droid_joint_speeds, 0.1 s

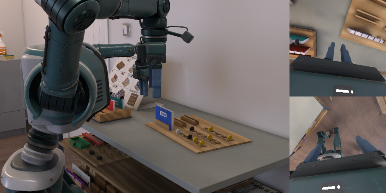R joints -13 133 48 124 -40 87 -123, 290 -200 338, 0 0 -100, 0 -100 0, 110. L joints 83 103 -80 105 -90 90 30, 309 555 151, 5 4 -100, 47 -88 -1, 20. Torso joints 358. Base. Camera 203 -1163 546, 6 97 -23, 100 -6 0

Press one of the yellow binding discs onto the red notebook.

[-0.01, 0.01, 0.00, -0.01, 0.00, 0.00, 0.00, 0.00, -0.07, -0.68, 0.12, -0.11, -0.11, 0.08, 0.55, 0.81, 0.000, 0.000, 0.000, 0.00]
